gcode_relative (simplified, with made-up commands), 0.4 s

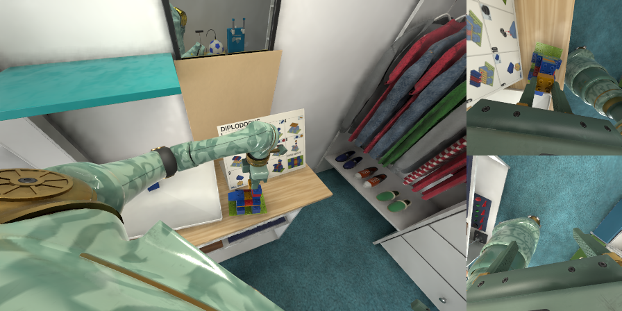R 247 -329 -5, 0 0 -100, 0 -100 0, 110. L 418 140 172, 0 0 -100, -79 -61 0, 30. Base. Head 31 47. Camera 112 40 645, 58 35 -73, 51 -86 0

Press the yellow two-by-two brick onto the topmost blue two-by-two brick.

T2 G91 G1 X7.6 Y-13.4 Z-8.2 A-0.1 B0.1 C-1.8 S0.3
